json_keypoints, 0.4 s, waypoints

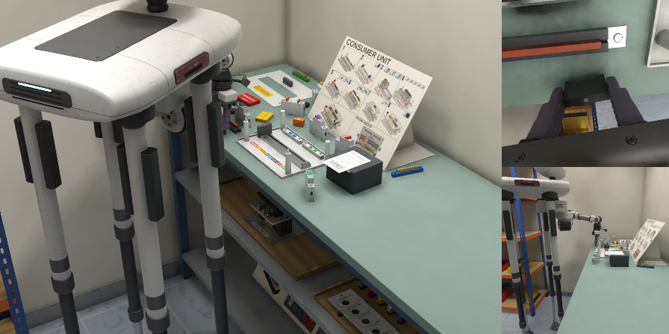R 566 88 39, -8 3 -100, -40 -92 0, 49. Base. Camera -1208 -1036 1077, 75 43 -50, 48 -87 -3
{"arm": {"points": [575.6, 83.8, 158.7, 579.7, 119.1, 39.0, 552.4, 55.9, 39.2]}, "base": [0.0, 0.0, 0.000]}

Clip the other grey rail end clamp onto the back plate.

{"arm": {"points": [553.9, 50.4, 211.9, 563.0, 79.8, 92.1, 529.0, 29.9, 92.5]}, "base": [-0.1, -0.1, 0.000]}
